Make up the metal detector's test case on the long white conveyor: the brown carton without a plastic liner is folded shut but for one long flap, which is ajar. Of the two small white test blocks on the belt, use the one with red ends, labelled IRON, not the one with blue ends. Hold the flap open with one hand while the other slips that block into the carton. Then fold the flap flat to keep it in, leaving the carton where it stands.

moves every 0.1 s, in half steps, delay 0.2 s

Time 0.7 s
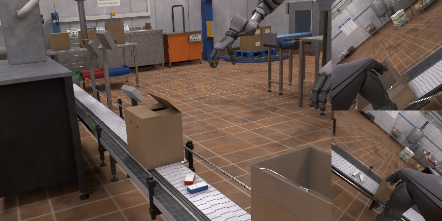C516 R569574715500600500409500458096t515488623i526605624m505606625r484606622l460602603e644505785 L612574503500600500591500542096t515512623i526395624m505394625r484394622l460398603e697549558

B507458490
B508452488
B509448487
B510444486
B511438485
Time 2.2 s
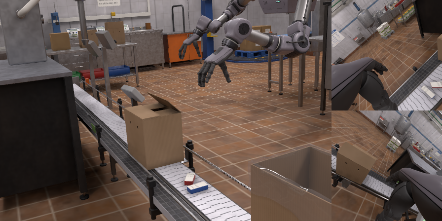C516 R533574820500600500404500474096t515488623i526605624m505606625r484606622l460602603e619505875 L541574604500600500596500526096t515512623i526395624m505394625r484394622l460398603e636549642

B510443486
B509447487
B508452488
B507457489
B507463491
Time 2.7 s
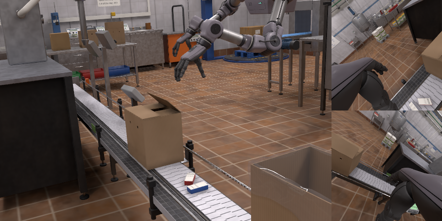C516 R525574856500600500402500479096t515488623i526605624m505606625r484606622l460602603e613505907 L521574640500600500598500521096t515512623i526395624m505394625r484394622l460398603e617549674

B505472493
B504478495
B503485496
B502492498
hold
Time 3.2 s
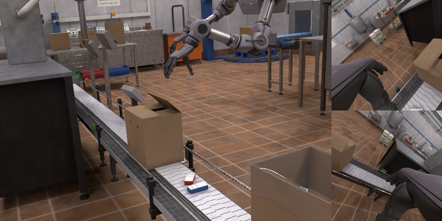C516 R521574875500600500402500482096t515488623i526605624m505606625r484606622l460602603e610505926 L511574660500600500598500518096t515512623i526395624m505394625r484394622l460398603e606549692

hold
hold
hold
hold
hold
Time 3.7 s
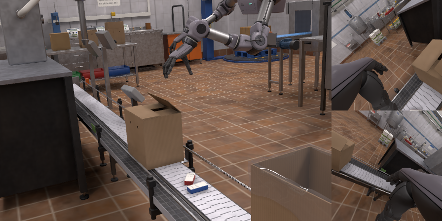C516 R521574877500600500402500482096t515488623i526605624m505606625r484606622l460602603e610505927 L510574661500600500598500518096t515512623i526395624m505394625r484394622l460398603e605549694

R489492487494504496500t500502501i500499501m500498500r500498500l500499501 L500502494500502500500t500499501i500501501m500502500r500502500l500501501
R476482469489506489500t500505501i500495501m500495500r500495500l501496502 L503506490500506500500t500495501i500505501m500505500r500505500l501504502
R467474438481506483500t500508501i499492501m500492500r501492500l501494503 L503506482500508500500t500492501i499508501m500508500r501508500l501506503
R458468428479506481500t500510501i499491500m500490500r501490500l502493503 L503506482500508500500t500492501i499509500m500505500r500505500l502507503
R448462421475508477500t500510500i499494499m500489500r501489500l501494503 L501508484500508500500t500494500m500505500r500505500
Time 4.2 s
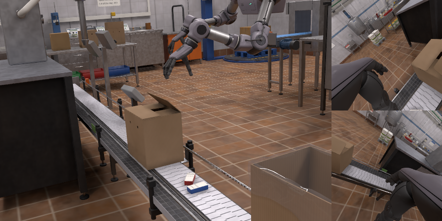C516 R518571872506600494401505485096t515491624i525600626m505603625r484603622l461600604e612521921 L510575660500600500599500515096t515509624i525400626m505397625r484397622l461400604e606548693

R443456411469510472500t500511500m500489500r501489500l501494502 L503512482500510500500t500498500i500500498m500501500r500503500l500501500
R437452403468510470500t500511500i500496499m500489500r501489500l501494503 L503510480500512500500t500490501i501496500m500504500r500504500l500501501
R435450398468510470500t500511500i499493500m500489500r501489500l502492502 L505512480500512500500t500499500i500499500m500501500r500501500
R435450398468510470500t500511500i499491500m500489500r501490500l502492501 L505512478500512500500t500499500r500502500l500501501
R437452401468512470500t500504500i499490500m500495500r500495500 L505512478500512500500t500492500i500507500m500502500
